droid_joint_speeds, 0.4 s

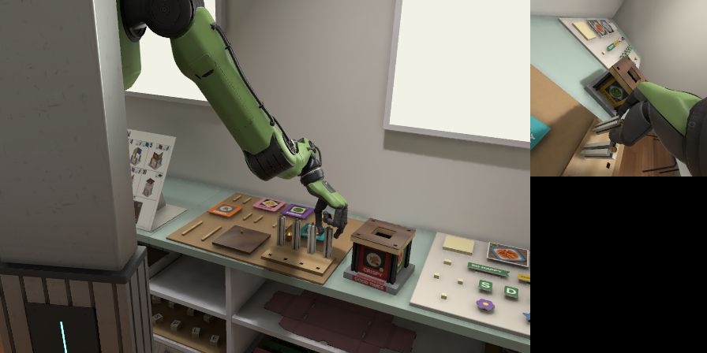R joints 0 33 76 -98 101, 306 -492 96, -20 8 -98, -36 -93 0, 15, tips 15 26 124, 15 68 126, 6 43 74, -10 40 66. Torso joints 854. Base. Camera -862 -452 685, 93 11 -35, 12 -99 1

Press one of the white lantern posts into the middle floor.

[0.00, 0.00, 0.00, 0.00, 0.00, 0.92, 0.000, 0.010, 0.002, -0.001, -0.019, 0.002, 0.000, 0.000, 0.000, 0.000, 0.000, 0.000, 0.000, 0.000, 0.000, 0.000]
